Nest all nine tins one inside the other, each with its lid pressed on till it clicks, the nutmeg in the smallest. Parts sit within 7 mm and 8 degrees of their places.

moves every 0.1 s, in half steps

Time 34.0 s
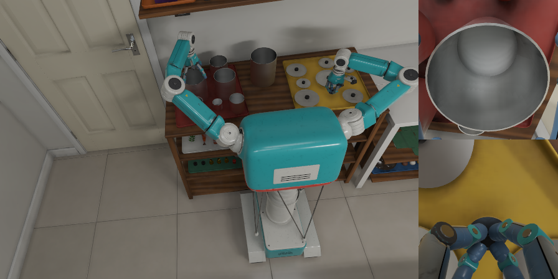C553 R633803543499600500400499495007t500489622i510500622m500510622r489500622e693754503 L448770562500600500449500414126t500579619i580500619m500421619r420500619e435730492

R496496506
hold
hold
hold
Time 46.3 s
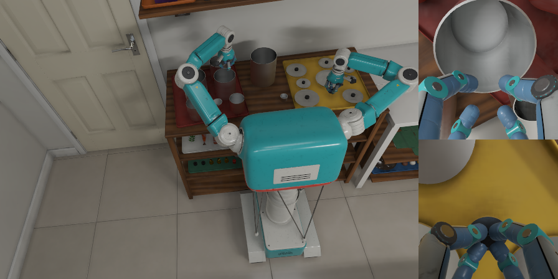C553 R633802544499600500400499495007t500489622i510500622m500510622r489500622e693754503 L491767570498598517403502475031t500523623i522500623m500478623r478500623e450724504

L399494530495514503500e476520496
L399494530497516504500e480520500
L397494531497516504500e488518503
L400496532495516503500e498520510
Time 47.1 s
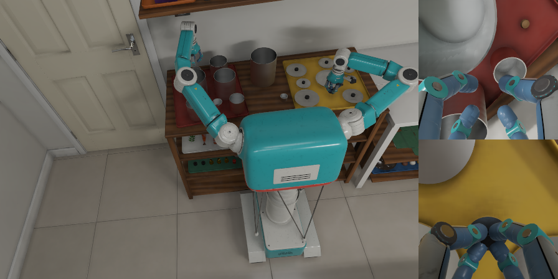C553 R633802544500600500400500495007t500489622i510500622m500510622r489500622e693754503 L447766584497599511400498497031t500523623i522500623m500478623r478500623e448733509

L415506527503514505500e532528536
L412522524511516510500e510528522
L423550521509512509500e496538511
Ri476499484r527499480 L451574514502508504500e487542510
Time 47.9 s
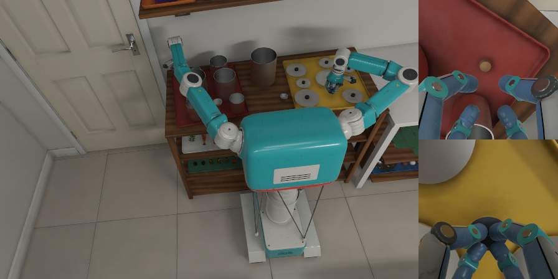C553 R633803544499600500400499495007t500489622i510500622m500510622r489500622e693754503 L427794591496599509401495510031t500523623i522500623m500478623r478500623e450751518

Ri476499484r527499480 L500544496
Ri476499484r527499480
Ri476499484r527499480 L502500499
Ri476499484r527499480
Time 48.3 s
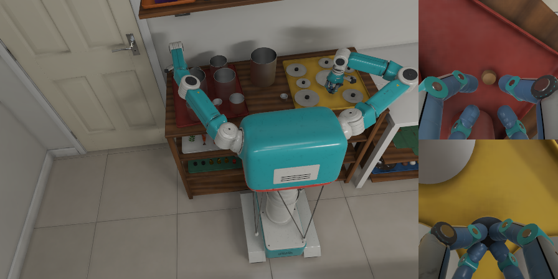C553 R633802544499600500400499495007t500489622i510500622m500510622r489500622e693754503 L427800591496600508401495510031t500523623i522500623m500478623r478500623e448753517

Ri476499484r527499480
Ri476499484r527499480 L498512501
Ri476499484r527499480 L495536503
Ri476499484r527499480 L495550503
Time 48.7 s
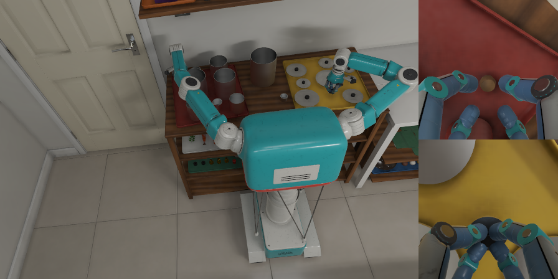C553 R633802544499600500400499495007t500489622i510500622m500510622r489500622e693754503 L426805591496600508401495510031t500523623i522500623m500478623r478500623e448755518

Ri476499484r527499480 L496546500
Ri476499484r527499480 L499528498
Ri476499484r527499480
Ri476499484r527499480
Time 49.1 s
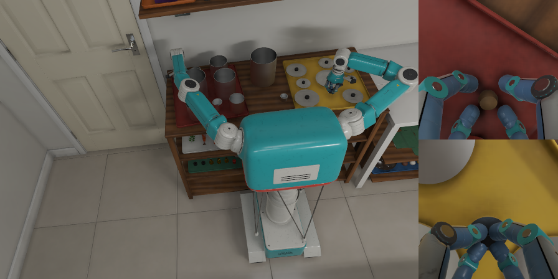C553 R633802544499600500400499495007t500489622i510500622m500510622r489500622e693754503 L426811592496600508401495510031t500523623i522500623m500478623r478500623e447759518

Ri476499484r527499480
Ri476499484r527499480 Lt500499500i499500500m500501500
Ri476499484r527499480 L499498498t500495500i495500500m500505500r509500500
Ri476499484r527499480
Ri476499484r527499480 L502500499t500495500i495500500m500505500r505500500
Ri476499484r527499480 Lt500495500i495500500m500506500r505500500
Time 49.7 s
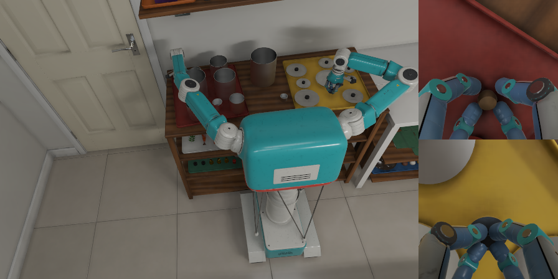C553 R633802544499600500400499495007t500489622i510500622m500510622r489500622e693754503 L426811592496600508401495510023t500518623i518500623m500482623r484500623e447759518

Ri476499484r527499480 Lt500495500i495500500
Ri476499484r527499480 L499498498t500496498i494500497m500507497r508500497
Ri476499484r527499480 L499490498t500487492i481500488m500520488r521500487
Ri476499484r527499480 L499476498t500480486i471500479m500529478r530500477
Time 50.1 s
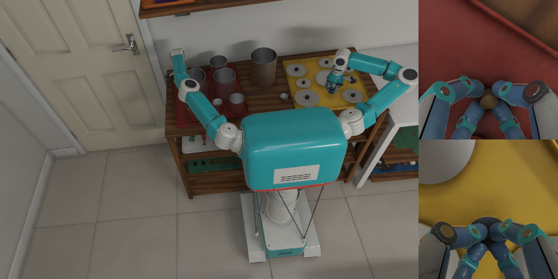C553 R633802544500600500400500495007t500489622i510500622m500510622r489500622e693754503 L426810592496600508401495510014t500514622i514500622m500487623r487500623e447759518

Ri476499484r527499480 L499448498502500499500t500481488i473500481m500527480r528500479
Ri476499484r527499480 L500418500503500501500t500478484i469500476m500532474r533500473
Ri476499484r527499480 L502398499506500504500t500475481i465500470m500535469r536500467
Ri476499484r527499480 L504392498509500505500t500474480i464500469m500536468r537500466e510444489
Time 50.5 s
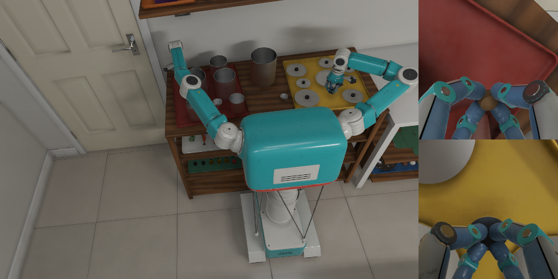C553 R633802544499600500400499495007t500489622i510500622m500510622r489500622e693754503 L426795592495599510401494510012t500513621i513500621m500488622r488500622e449752518

Ri476499484r527499480 L510394493508500503500i464500467m500537466r537500464e512442492
Ri476498484r527499480 L526396490t500474479r538500464
Ri476498484r527499480 L550414483496500497500
Ri476498484r527499480 L573436477489500494500
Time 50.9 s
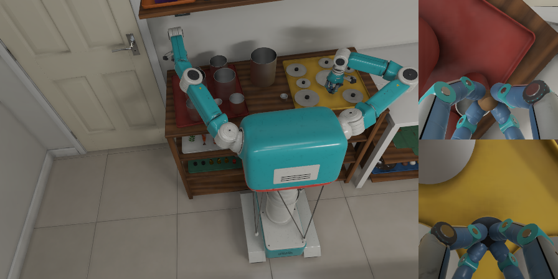C553 R633802544500600500400500495007t500489622i510500622m500510622r489500622e693754503 L430776590494599513401493510012t500513621i513500621m500488621r488500622e453741516

Ri476498484r527499480 L587458473487500495500t500473479i463500466m500537464r538500462
Ri476498484r527499480 L590476471492500497500
Ri476498484r527499480 L588488467e471468463
Ri476498484r527499480 L595494466499500498500
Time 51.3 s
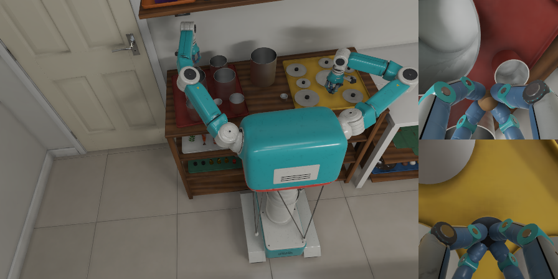C553 R633802544500600500400500495007t500489622i510500622m500510622r489500622e693754503 L451769583497600507401496510012t500512621i513500621m500488621r488500622e450734510

Ri476498484r527499480 L602496467
Ri476498484r527499480 L604498467497500499500
Ri476498484r527499480 L601500466
Ri476498484r527499480 L603500465499500498500e513484499
